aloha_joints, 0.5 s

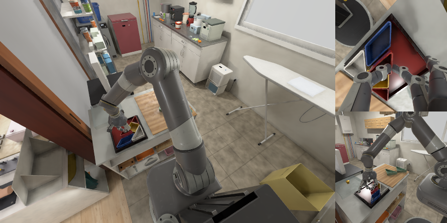R joints 2 40 38 108 -46 50 -9, 516 258 77, -2 3 -100, 64 76 2, 0, tips 0 -10 175, 30 95 176, 0 10 177, -30 95 176. Torso joints 792. Base. Camera 10 127 815, 57 -24 -78, -39 -92 0
[0.033, 0.702, 0.669, 1.883, -0.795, 0.877, -0.161, 0.00, 0.000, -0.010, 0.175, 0.030, 0.095, 0.176, 0.000, 0.010, 0.177, -0.030, 0.095, 0.176, 0.792, 0.000, 0.000, 0.000]

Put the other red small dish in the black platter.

[0.022, 0.736, 0.643, 1.897, -0.818, 0.826, -0.121, 0.00, 0.000, 0.015, 0.160, 0.030, 0.096, 0.176, 0.000, -0.029, 0.153, -0.030, 0.095, 0.176, 0.792, 0.000, 0.000, 0.000]
